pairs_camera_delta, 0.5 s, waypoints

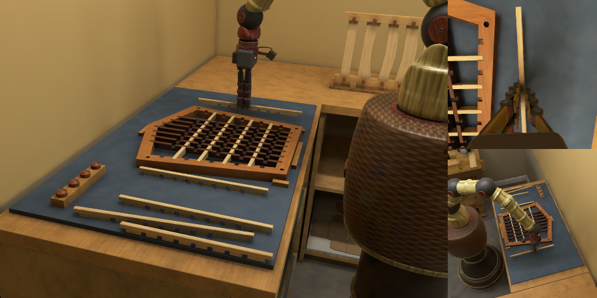R 70 -164 1477, -4 91 42, 26 -40 88, 9. Base. Camera 537, 4 -90 -42

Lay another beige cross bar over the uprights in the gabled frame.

position x=-30 y=-3 z=-79 rotation rx=+1.2 ry=-21.8 rz=-10.1 grip=-9 | base forward=+0 left=+0 turn_left=+0.0
